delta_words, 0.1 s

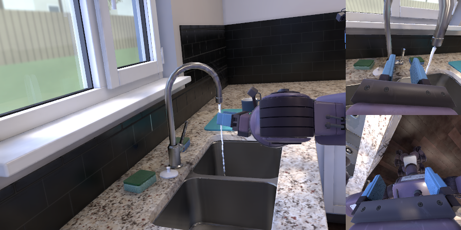R 620 82 1055, 0 100 0, 92 0 40, 94. L 142 274 1007, -84 -11 53, 51 14 85, 37. Camera 1358, -2 24 97, 99 10 0

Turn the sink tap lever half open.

done
